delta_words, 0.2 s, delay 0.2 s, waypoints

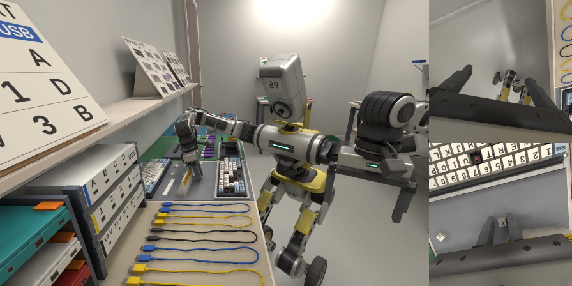R -77 412 732, 24 97 -1, -6 0 -100, 26. L 304 286 355, 0 100 1, -82 0 57, 110. Base. Camera 1239, -1 35 94, 100 4 0

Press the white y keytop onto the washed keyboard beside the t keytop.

R down 7 tipaway 0 L right 0 B500500500
